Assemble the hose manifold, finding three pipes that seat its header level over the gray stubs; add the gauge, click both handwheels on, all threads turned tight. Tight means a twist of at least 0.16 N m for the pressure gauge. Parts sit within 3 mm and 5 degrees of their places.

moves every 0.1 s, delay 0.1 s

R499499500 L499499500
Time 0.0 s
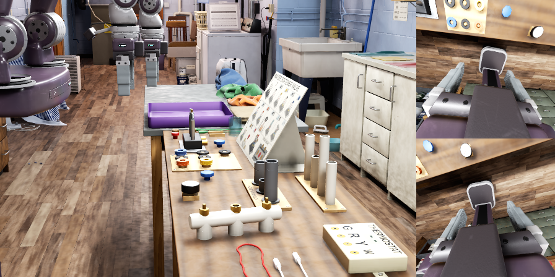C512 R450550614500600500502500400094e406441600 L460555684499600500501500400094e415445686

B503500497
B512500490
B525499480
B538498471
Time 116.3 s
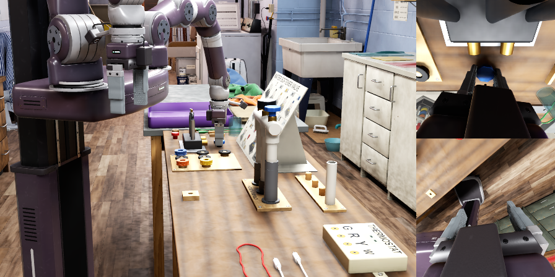C512 R461548544500600500467500406094e429439578 L513621768500600501510499599040e496503738

L505458477500510500500
L508461465499511500500
L511468456499511501500
L512474450499512501500
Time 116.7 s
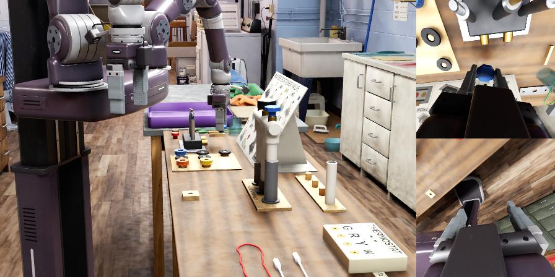C512 R461548544500600500467500406094e429439578 L515604757501600501524499597040e498483729

L513475449499512500500
L512476448499512500500
L512476448499512500500
L512476448499511500500
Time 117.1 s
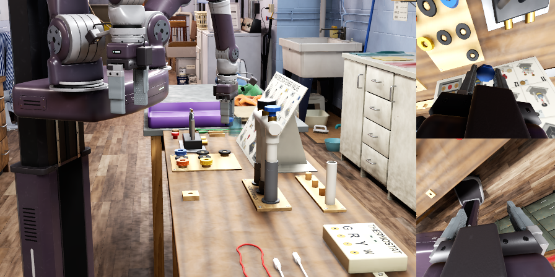C512 R461548544500600500467500406094e429439578 L519595739500600501539499592040e502473719

Re500500501 L512476448499511500500e510474466
L512476448499512500500
L512476448499512500500
L512476448499512500500
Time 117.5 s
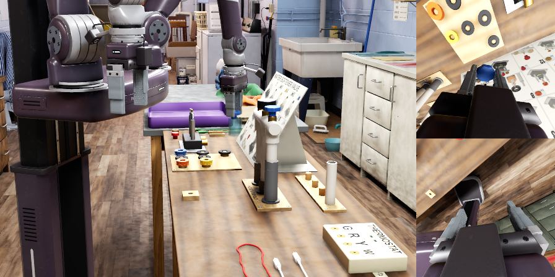C512 R461548544500600500467500406094e429440578 L524585718501600501553499585040e505462704

L512476448499512500500
L512476448499512500500
L512476448499511501500
L511476448498511501500
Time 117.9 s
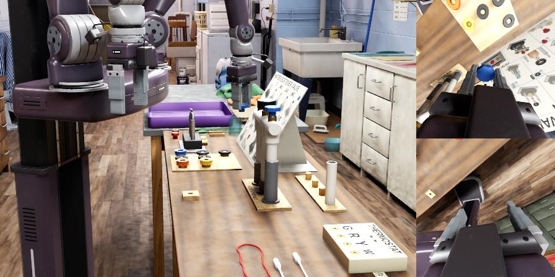C512 R461548544500600500467500406094e429440578 L528575697501600502567498574040e504453687

L512476448498512500500
L512476448499512500500
L512476449499512500500
L511477451498511500500
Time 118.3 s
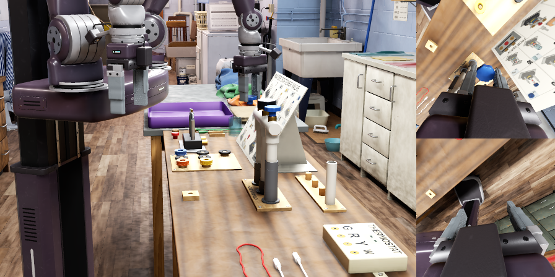C512 R461548544500600500467500406094e429440578 L533564673500600502579499561040e498446670

L510480456498510500500
L509482463499508500500
L507486470499507500500
L505490478499505500500
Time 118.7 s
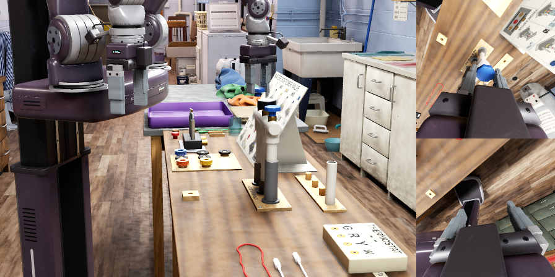C512 R461548544500600500467500406094e429440578 L536557658500600501586499551040e495444664

L504493485499503500500
L502496493
hold
hold
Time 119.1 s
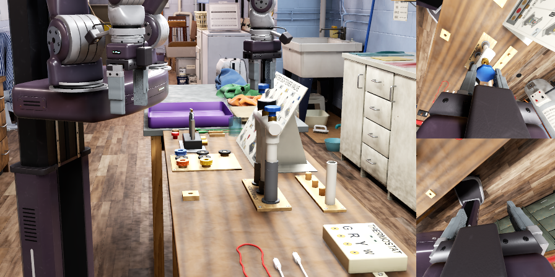C512 R461548544500600500467500406094e429440578 L538554651500600500589500546040e494444661

hold
hold
L499500501
hold
hold
L499499501
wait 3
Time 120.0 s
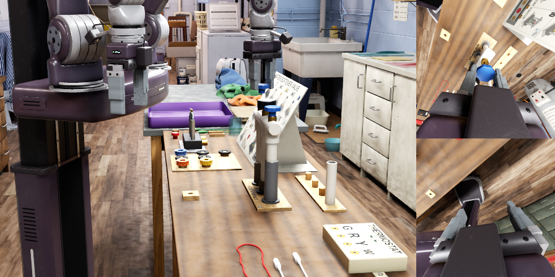C512 R461548544500600500467500406094e429440578 L538554652500600500589500546040e494444662

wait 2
L499507499
L499513498
L499515498500501499500
L499513500
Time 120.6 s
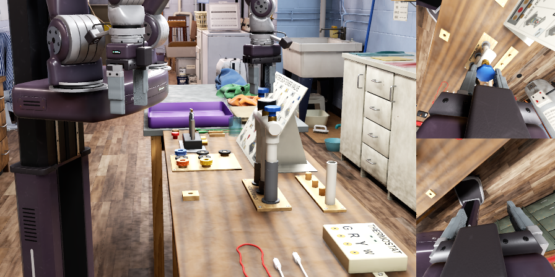C512 R461548544500600500467500406094e429440578 L538559651500600500589500546040e497446660

L499510501
L499509501
L499508500
L499508500
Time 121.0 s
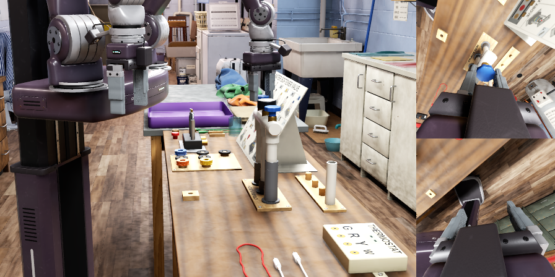C512 R461548544500600500467500406094e429440578 L538563651501600500589499546040e499447660

L499510500
L499512500
L499512500
hold
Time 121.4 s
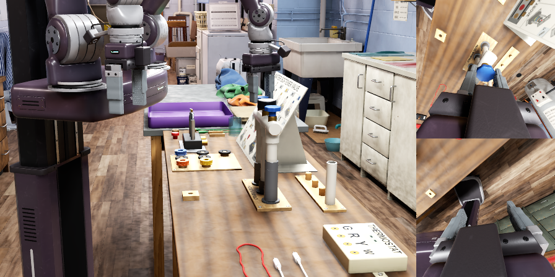C512 R461548544500600500467500406094e429439578 L538563651502600500589498546040e500448660

hold
L500506500
L500501500500500501518
L500499500
hold
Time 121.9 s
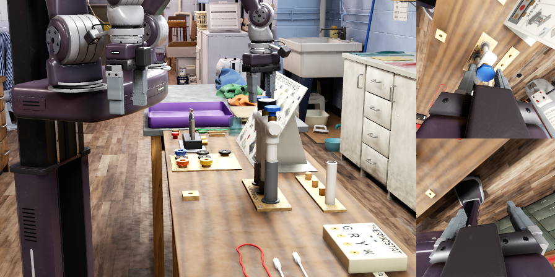C512 R461548544500600500467500406094e429440578 L538563651501600500589499546057e500448660

hold
hold
hold
hold
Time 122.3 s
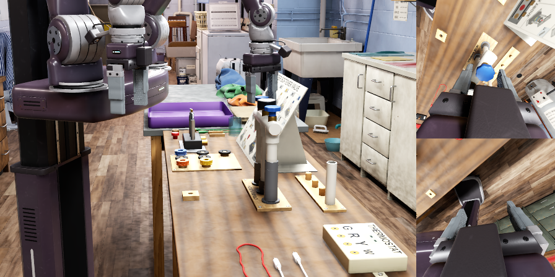C512 R461548544500600500467500406094e429440578 L538563651501600500589499546058e500448660

L499489500
L497478500
L489468502
L478465504500500501506
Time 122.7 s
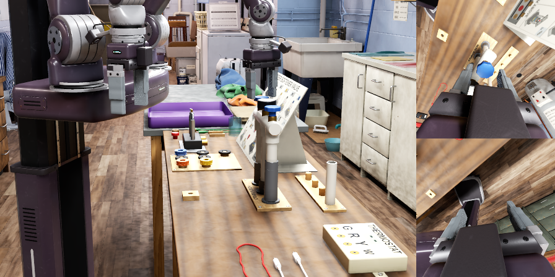C512 R462548544500600500467500406094e429440578 L538559651501600500589499546058e497445661

L464472507
L454482509500500500505
L453489509
L457492508
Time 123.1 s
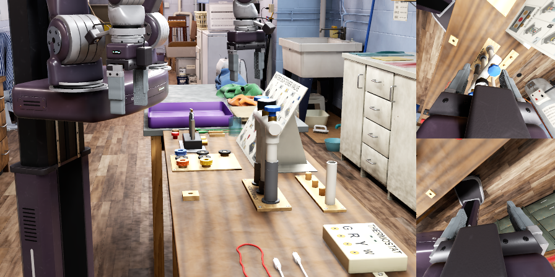C512 R461548544500600500467500406094e429440578 L522547654502600500589498546069e475437665

L464494507
L471495505500500501503
L479496504
L486497503e485501503
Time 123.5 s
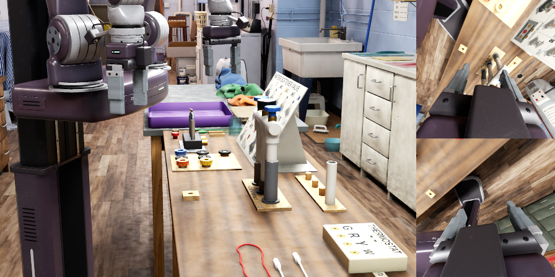C512 R461548544500600500467500406094e429440578 L509545657502600500589498546072e464435668

Le493502502
Re501499500
L500500500e501501500
Re502498498 Le500501500
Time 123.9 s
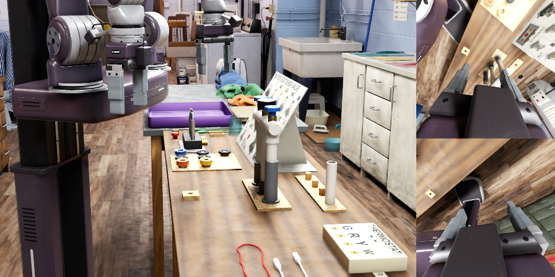C512 R461548544500600500467500406094e429440578 L506544658501600500589499546072e460436669

hold
hold
hold
hold
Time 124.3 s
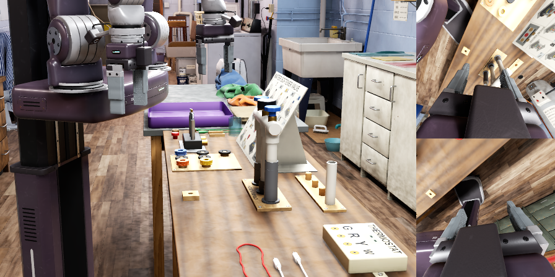C512 R461548544500600500467500406094e430439578 L506544658501600500589499546072e460436669

hold
hold
hold
hold
